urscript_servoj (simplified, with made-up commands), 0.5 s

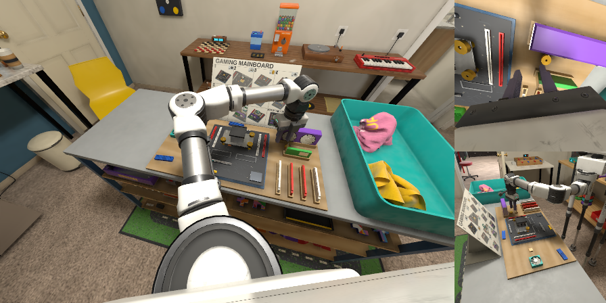R joints -15 98 88 98 81 91 92, 668 -296 902, 0 1 -100, 9 -100 -1, 36. Torso joints 584. Base. Camera 246 -9 1370, 63 -7 -77, -11 -99 0
servoj([-0.2546, 1.7185, 1.5440, 1.7073, 1.4173, 1.5864, 1.5974])
rq_move(170)
set_torso([0.584])
set_base([0.000, 0.000, 0.0000])

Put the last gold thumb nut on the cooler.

servoj([-0.1509, 1.6836, 1.5879, 1.6311, 1.4595, 1.5500, 1.6054])
